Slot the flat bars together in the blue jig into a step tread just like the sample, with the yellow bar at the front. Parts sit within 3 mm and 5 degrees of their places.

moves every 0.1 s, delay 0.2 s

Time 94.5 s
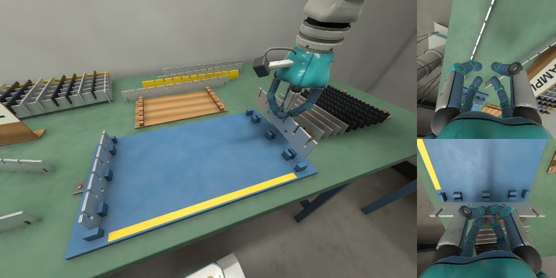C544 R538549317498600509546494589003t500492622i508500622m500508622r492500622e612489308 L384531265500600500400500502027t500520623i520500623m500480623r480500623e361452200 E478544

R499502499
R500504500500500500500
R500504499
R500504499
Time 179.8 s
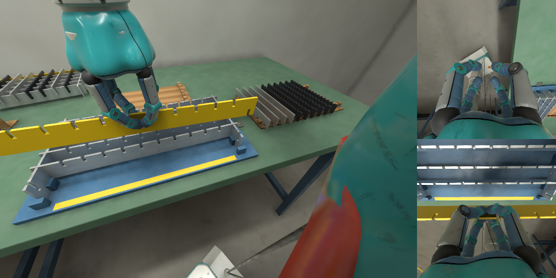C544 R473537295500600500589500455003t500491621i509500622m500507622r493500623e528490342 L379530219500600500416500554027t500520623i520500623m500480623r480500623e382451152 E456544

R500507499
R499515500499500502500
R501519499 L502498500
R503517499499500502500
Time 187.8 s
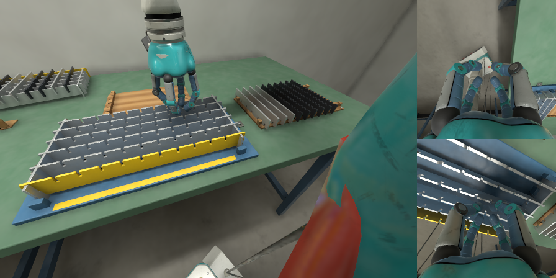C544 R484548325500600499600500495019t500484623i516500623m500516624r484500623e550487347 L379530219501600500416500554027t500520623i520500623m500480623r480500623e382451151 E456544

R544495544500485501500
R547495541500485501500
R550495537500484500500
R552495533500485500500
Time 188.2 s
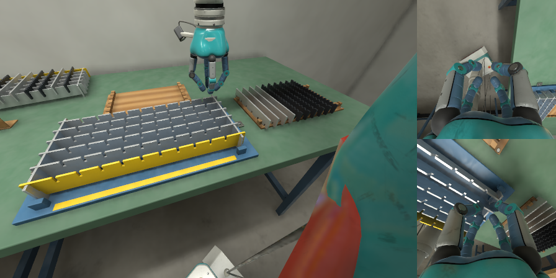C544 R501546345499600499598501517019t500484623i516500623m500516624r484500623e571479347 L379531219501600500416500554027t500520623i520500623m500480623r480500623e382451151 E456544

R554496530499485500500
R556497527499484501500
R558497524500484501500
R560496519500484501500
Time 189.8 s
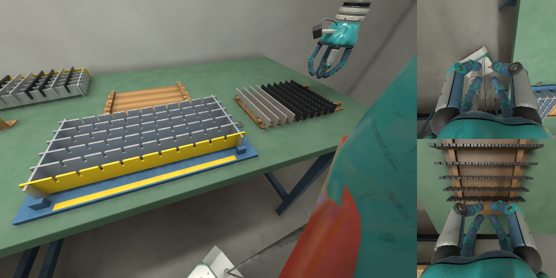C544 R585548369495600499544503590019t500484623i516500623m500516624r484500623e610445320 L379530219500600500416500554027t500520623i520500623m500480623r480500623e382451151 E456544

hold
R501504500
R501510499
R502517499
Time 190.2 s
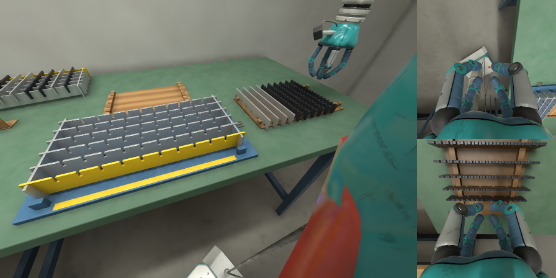C544 R585548369495600499544503590019t500484623i516500623m500516624r484500623e610445320 L379530219500600500416500554027t500520623i520500623m500480623r480500623e382451151 E456544

R502521500
R501521500
R500518500
R500513499
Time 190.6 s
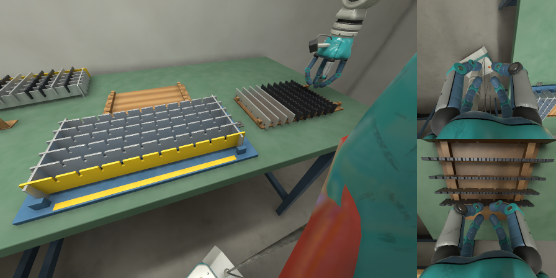C544 R586556369495600498544504590019t500484623i516500623m500516624r484500623e610450323 L379530219500600500416500554027t500520623i520500623m500480623r480500623e382451151 E456544

R500509499t500504500i496500500m500495500r505500500
Rt500505500i495500500m500494500r506500500
Rt500505500i495500500m500494500r506500500
Rt500505500i494500500m500493500r506500500
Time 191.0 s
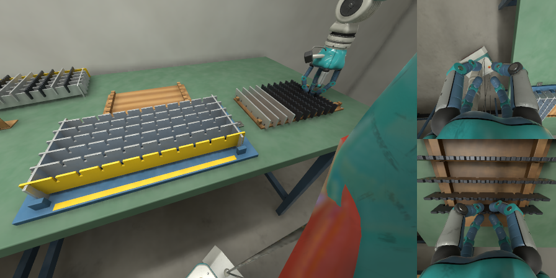C544 R586562369495600499544504590015t500486623i515500623m500514624r486500624e610454325 L379530219500600500416500554027t500520623i520500623m500480623r480500623e382451151 E456544

Ri494500500m500493500r506500500
Rt500500499i496500500m500498499r502500499
R500500500t500508495i488500493m500487492r512500492
Rt500516490i478500484m500477483r522500484
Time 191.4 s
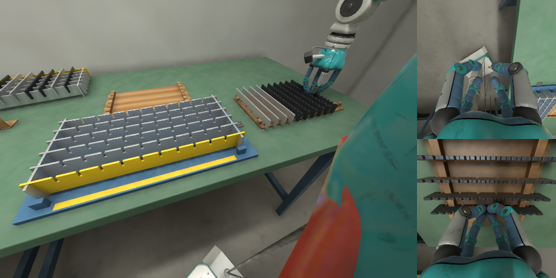C544 R586562369495600499544503590007t500489624i511500625m500510625r490500625e610454325 L379530219500600500416500554027t500520623i520500623m500480623r480500623e382451151 E456544

R500498500t500521486i472500477m500471477r528500478
R501492499t500519487i473500479r527500480
R500485499t500518488i474500480m500473479
R494476497
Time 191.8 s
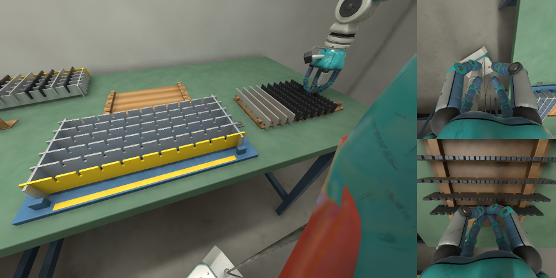C544 R586562369495600498544504590003t500492622i508500623m500508623r492500622e609454325 L379530219500600500416500554027t500520623i520500623m500480623r480500623e382451151 E456544

R485471494
R470472487
R456477481
R448482478501501500500
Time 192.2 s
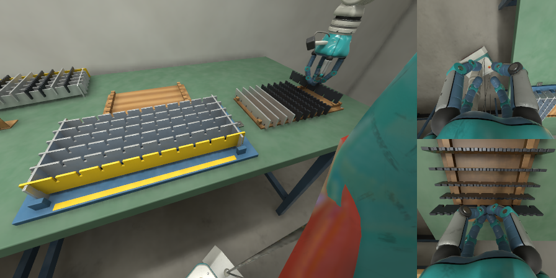C544 R581552367495600499544503590003t500492622i508500623m500508623r492500622e610448322 L379530219500600500416500554027t500520623i520500623m500480623r480500623e382451151 E456544

R445486477
R445490476
R444492476501500500500
R444493476
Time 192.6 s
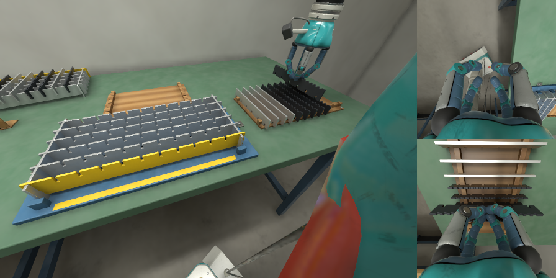C544 R559545357496600500544502590003t500492622i508500623m500508623r492500622e609447322 L379530219500600500416500554027t500520623i520500623m500480623r480500623e382451151 E456544

R444494476e479527525
R444495476
R443495476501500500500
R444497475501500500500
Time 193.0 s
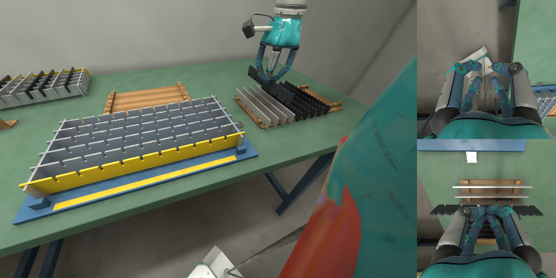C544 R535542347496600501544501590003t500492622i508500623m500508623r492500622e603457331 L379530219500600500416500554027t500520623i520500623m500480623r480500623e382451151 E456544

R444497475501500501500
R443498476501500501500
R443498476501500500500
R444499475501500500500
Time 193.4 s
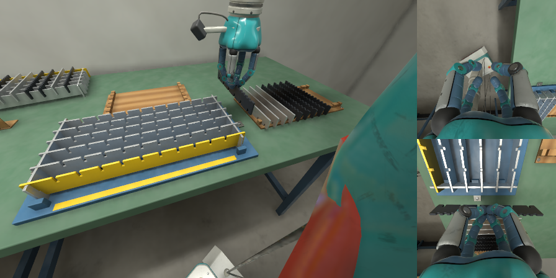C544 R510541336496600502544500590003t500492622i508500623m500508623r492500622e587472342 L379531219500600500416500554027t500520623i520500623m500480623r480500623e382451151 E456544

R444499475502500500500e436518506
R445499475e437513501
R445499476
R444500475501500500500
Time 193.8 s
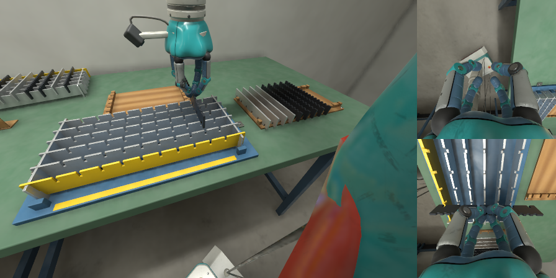C544 R486541326497600504544498590003t500492622i508500623m500508623r492500622e560483348 L379531219500600500416500554027t500520623i520500623m500480623r480500623e382451151 E456544

R444500476
R444501476501500501500i474500479r526500481
R444501476501500501500
R446502476502500500500
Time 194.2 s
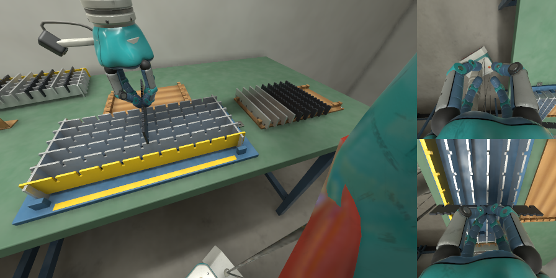C544 R462542316498600504544497590003t500492622i508500623m500508623r492500622e533487344 L379530219500600500416500554027t500520623i520500623m500480623r480500623e382451151 E456544

R448502476
R455502480501500501500
R464502484
R475502489
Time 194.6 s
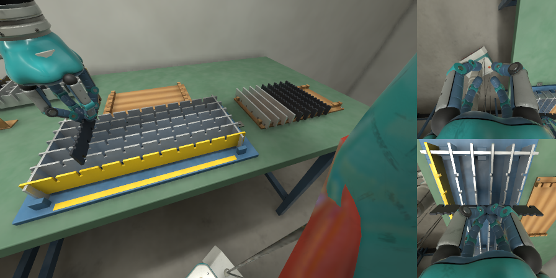C544 R438543305498600506545496589003t500492622i508500623m500508623r492500622e509487332 L379531219500600500416500554027t500520623i520500623m500480623r480500623e382451151 E456544

R484502493
R492501496
hold
hold
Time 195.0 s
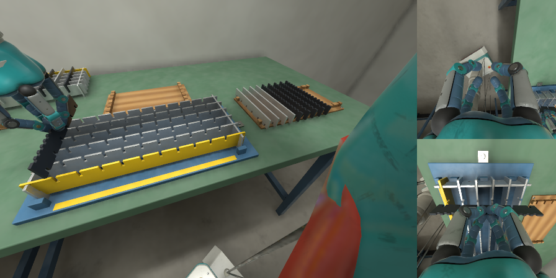C544 R428545301498600506545496589003t500492622i508500623m500508623r492500622e499487322 L379530219500600500416500554027t500520623i520500623m500480623r480500623e382451151 E456544

hold
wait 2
R501500500
R501503499500499500500
R500504499
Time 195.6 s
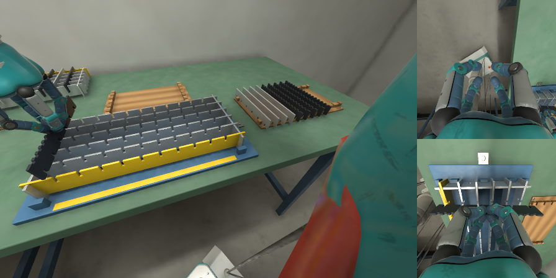C544 R428545301497600506545496589003t500492622i508500623m500508623r492500622e498487322 L379530219501600500416500554027t500520623i520500623m500480623r480500623e382451151 E456544

R500504499
R501504499
R503503498
R504502498
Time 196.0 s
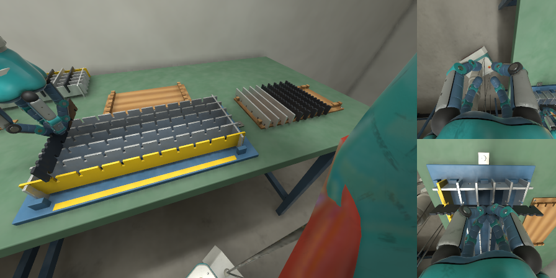C544 R428547301497600506544496590003t500492622i508500623m500508623r492500622e498488322 L379530219501600500416500554027t500520623i520500623m500480623r480500623e382451151 E456544

R502502499
R499502500
R498502500t500517489i473499479r525499482
R501502499
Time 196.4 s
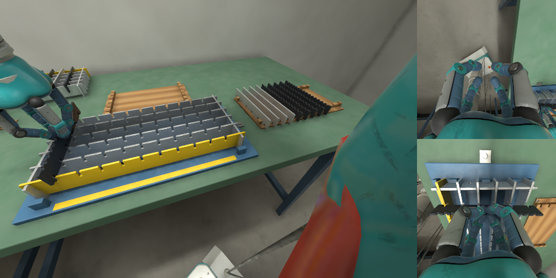C544 R429549301497600506544496590003t500492622i508500623m500508623r492500622e499489322 L379530219500600500416500554027t500520623i520500623m500480623r480500623e382451151 E456544

R504502499500500499500
R503502500
R499502500
R498503500
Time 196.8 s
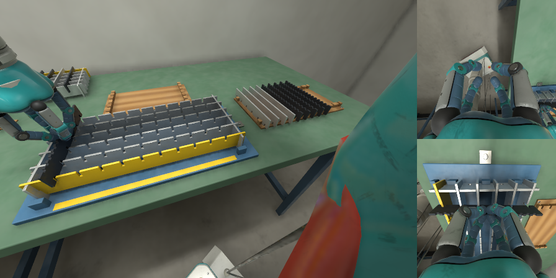C544 R429550301498600506544496590003t500492622i508500623m500508623r492500622e499490321 L379530219501600500416500554027t500520623i520500623m500480623r480500623e382451151 E456544

R500502500499500500500
R503502500498500500500
R503502500497500500500
R501503500497500499500
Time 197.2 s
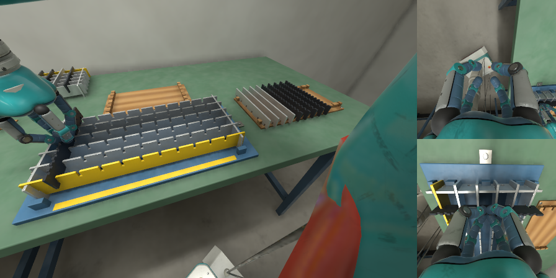C544 R429552301499600505544496590003t500492622i508500623m500508623r492500623e498491321 L379530219500600500416500554027t500520623i520500623m500480623r480500623e382451151 E456544

R500504501497500499500
R500504501497500499500t500511493i481499487m500481487r517499489
R500501501498500499500t500503499i495500498m500495498r504500498
R500498500t500499500i501500500m500501500r499500500
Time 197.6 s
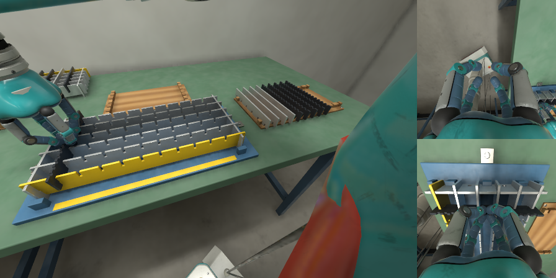C544 R429554301499600501544500590003t500492622i508500623m500508623r492500622e499492321 L379531219501600500416500554027t500520623i520500623m500480623r480500623e382451151 E456544

Rt500498500i502500500m500502500r498500500
Rt500497499i503500499m500503499r497500499
hold
hold
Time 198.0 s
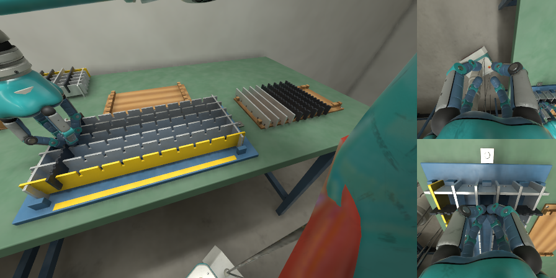C544 R429554301500600499544501590007t500489623i510500623m500510624r490500623e499492320 L379530219501600500416500554027t500520623i520500623m500480623r480500623e382451151 E456544

R501497499t500494500i506500500m500507500r494500500
R501495499t500496501i504500501m500504501r496500501
R500490500t500498501m500503500
R503485501t500499501m500501500
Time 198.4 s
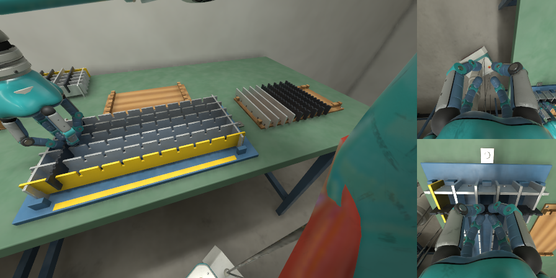C544 R429554301500600499543501590016t500485622i514500622m500514623r486500622e499492320 L379530219501600500416500554027t500520623i520500623m500480623r480500623e382451151 E456544

R515485506r499500500
R529488513
R542491519500500499500
R550493523e544502533
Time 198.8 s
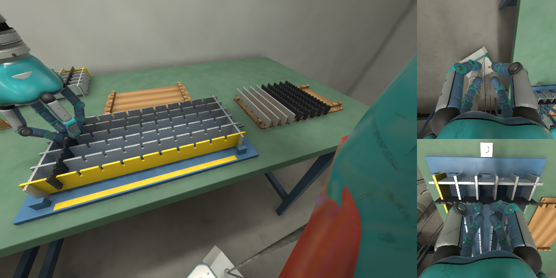C544 R433549303500600499543501590019t500483623i516500623m500516623r484500623e501490324 L379531219501600500416500554027t500520623i520500623m500480623r480500623e382451152 E456544

R554495524e550503531
R556496525500500499500
R557497526500501498500
R557498526
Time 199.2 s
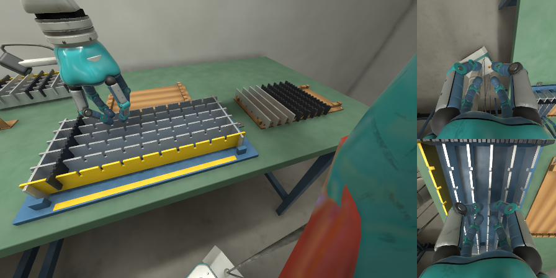C544 R454547313500600500543500590019t500483623i516500623m500516623r484500623e519490337 L379531219501600500416500554027t500520623i520500623m500480623r480500623e382451151 E456544

R556498526500500498500
R555498525
R556499525501500499500
R556499526
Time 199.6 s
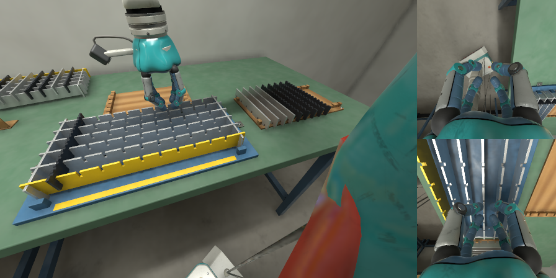C544 R478546325502600500544499590019t500483623i516500623m500516623r484500623e543488346 L379531219501600500416500554027t500520623i520500623m500480623r480500623e382451151 E456544

R556500526500500499500
R555500526500500498500
R555501525
R553502524
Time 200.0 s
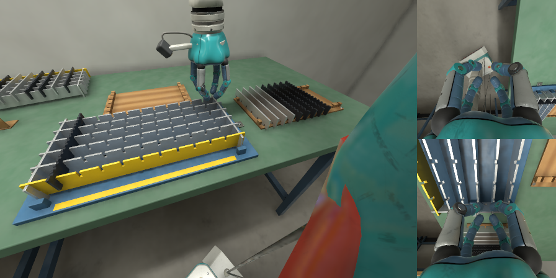C544 R502547337503600501544498590019t500483623i516500623m500516623r484500623e569481347 L379531219501600500416500554027t500520623i520500623m500480623r480500623e382451151 E456544

R546502521
R537502517501501499500
R526503513
R516503508500500499500
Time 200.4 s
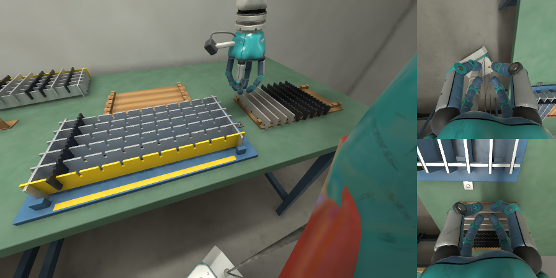C544 R523548347504600501544497590019t500483623i516500623m500516623r484500623e589473342 L379531219500600500416500554027t500520623i520500623m500480623r480500623e382451152 E456544

R508501504
hold
hold
R500499499
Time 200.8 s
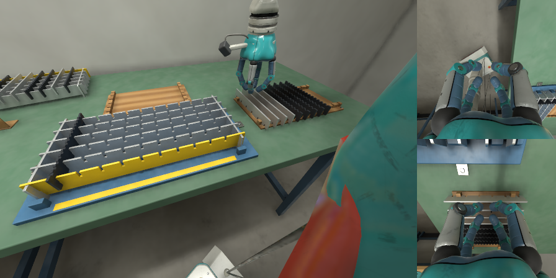C544 R529550350505600502544496590019t500483623i516500623m500516623r484500623e594469339 L379531219500600500416500554027t500520623i520500623m500480623r480500623e382451151 E456544

R500500499
R501506498
R502513498
R502519498
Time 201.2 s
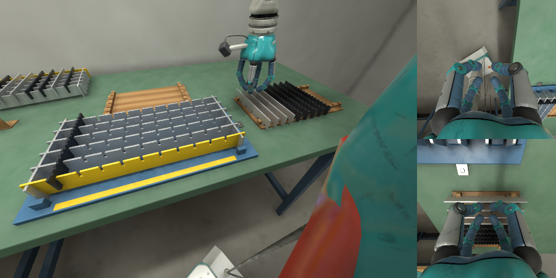C544 R529550350505600502544496590019t500483623i516500623m500516623r484500623e594470339 L379531219500600500416500554027t500520623i520500623m500480623r480500623e382451151 E456544

R502523499
R502520499
R501514500t500504500i495500500m500496500r504500500
R501506500t500505500m500495500
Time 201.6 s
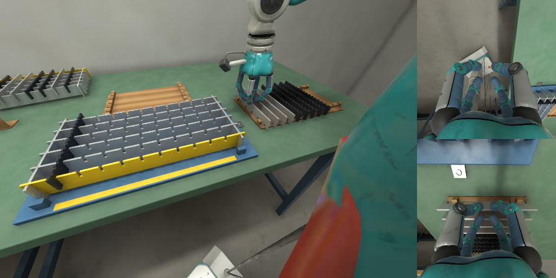C544 R530559349505600502544496589019t500483623i516500623m500516623r484500623e593474339 L379531219500600500416500554027t500520623i520500623m500480623r480500623e382451151 E456544

Rt500505500i494500500r504500500
Rt500505500i494500499m500495500r505500500
Rt500505500i494500499m500495500r505500500
Rt500505500i494500500m500499500r505500500
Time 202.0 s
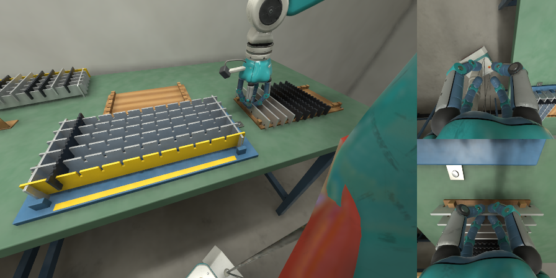C544 R530562349505600502545496589011t500488623i512500624m500512623r487500623e592476340 L379531219500600500416500554027t500520623i520500623m500480623r480500623e382451151 E456544

Rt500504497i493500496m500493496r506500496
Rt500511493i483500489m500482489r517500489
Rt500517487i474500479m500473480r526500480
Rt500518487i474500479m500473479r526500480
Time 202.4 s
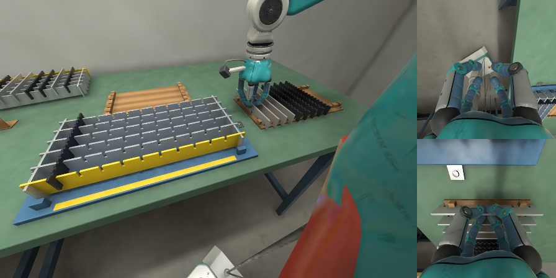C544 R530562349505600502545496589006t500491623i509500624m500511623r490500623e592476340 L379531219500600500416500554027t500520623i520500623m500480623r480500623e382451151 E456544

Rt500517488m500474480r525500481
R500493499t500516489m500474481r525500482
R499485499
R495475498
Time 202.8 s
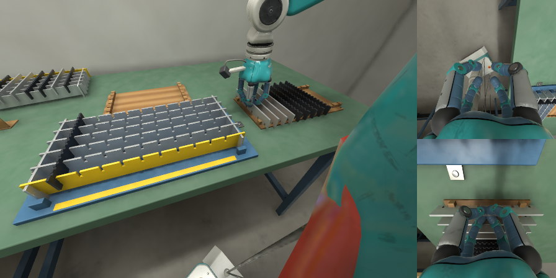C544 R530562349505600502544496589003t500493622i508500622m500509622r491500622e592476340 L379531219500600500416500554027t500520623i520500623m500480623r480500623e382451151 E456544

R488468494500500501500
R474468486
R460472480501500501500
R450479476e460513516
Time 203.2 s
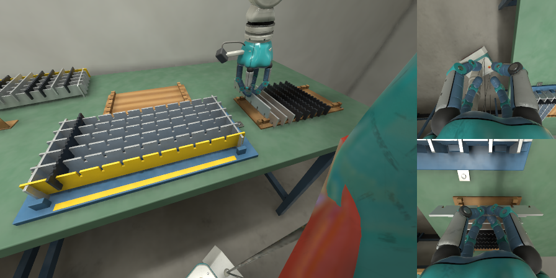C544 R526551347504600502544496589003t500493622i508500622m500509622r491500622e592472340 L379531219500600500416500554027t500520623i520500623m500480623r480500623e382451152 E456544

R447485474501500501500e451517515
R446490473501500501500e448517513
R446492473501500502500
R446494473501500502500
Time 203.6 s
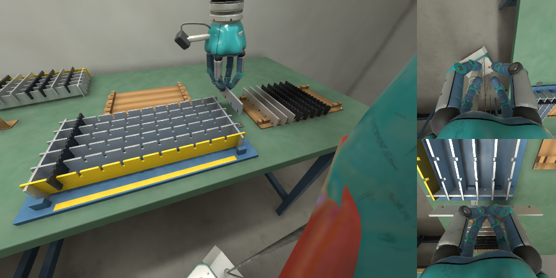C544 R505543337503600503544496590003t500493622i508500622m500509622r491500622e577477346 L379531219500600500416500554027t500520623i520500623m500480623r480500623e382452151 E456544

R445495473501500502500
R445498472
R445499472501500502500
R446500472
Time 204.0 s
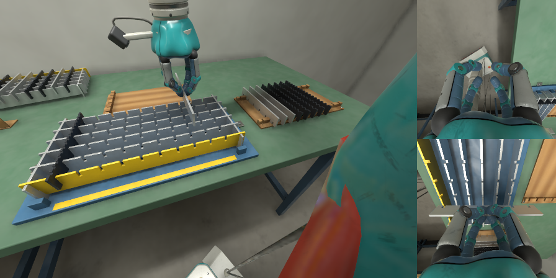C544 R481541325501600504544496590003t500493622i508500622m500509622r491500622e552483348 L379530219500600500416500554027t500520623i520500623m500480623r480500623e382451151 E456544

R446501473501500502500
R447502473502500502500
R449502474
R456503477501500502500
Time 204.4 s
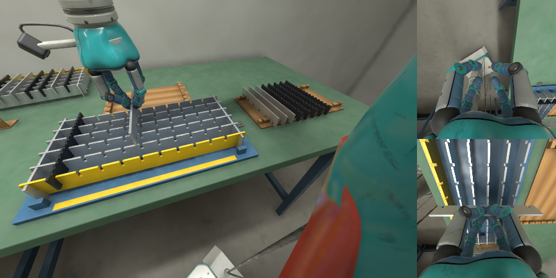C544 R457542314500600505545495589003t500493622i508500622m500509622r491500622e527487342 L379530219500600500416500554027t500520623i520500623m500480623r480500623e382451151 E456544

R465503482
R476504488
R485504492
R493502496
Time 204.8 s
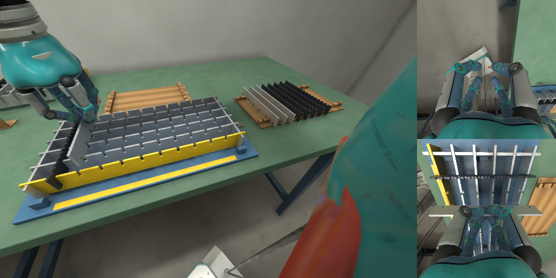C544 R439544305498600506545495589003t500493622i508500622m500509622r491500622e509488331 L379530219500600500416500554027t500520623i520500623m500480623r480500623e382451151 E456544

hold
R501498500501500501500
hold
hold
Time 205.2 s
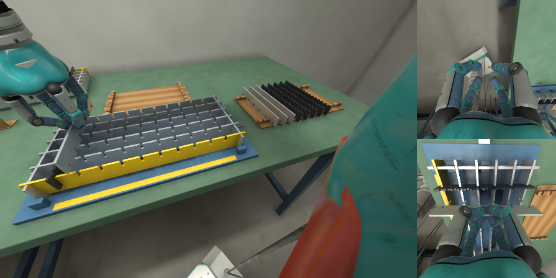C544 R436545303498600507545495589003t500493622i508500622m500509622r491500622e505488328 L379530219500600500416500554027t500520623i520500623m500480623r480500623e382451151 E456544

hold
hold
hold
R501498500
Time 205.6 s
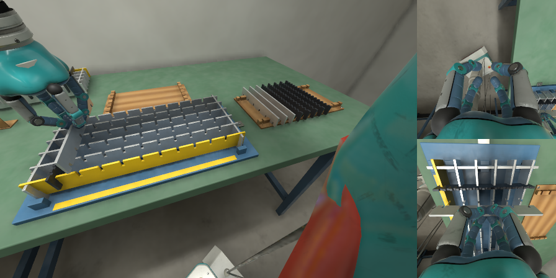C544 R437545303497600507545495589003t500493622i508500622m500509622r491500622e505488328 L379530219501600500416500554027t500520623i520500623m500480623r480500623e382451151 E456544

hold
hold
hold
R500500499
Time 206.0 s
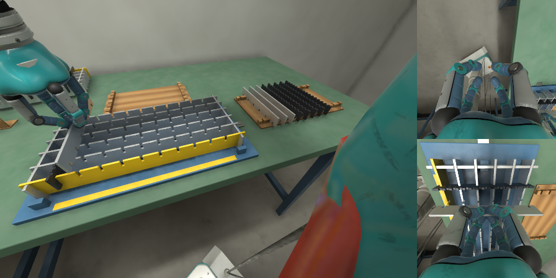C544 R437545304497600507545495589003t500493622i508500622m500509622r491500622e505488328 L379530219501600500416500554027t500520623i520500623m500480623r480500623e382451151 E456544

R500502499i474501479m500474480r524501482
R500504500i474501479r524501482
R499504500500499499500i474501479r524501482
R499504499i474501479r524501482
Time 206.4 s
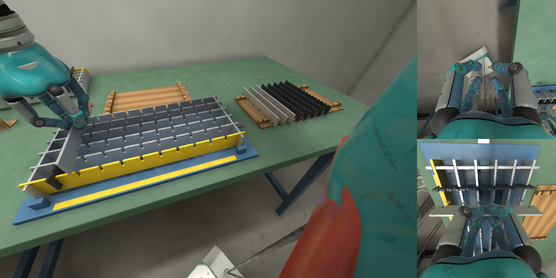C544 R436546303497600507545495589003t500493622i507500622m500509622r491500622e505489328 L379530219501600500416500554027t500520623i520500623m500480623r480500623e382451151 E456544

R501503499i474501479r524501482
R503503499i474501479r524501482
R504503499i474501479r524501482
R502502499i474501479r524501482
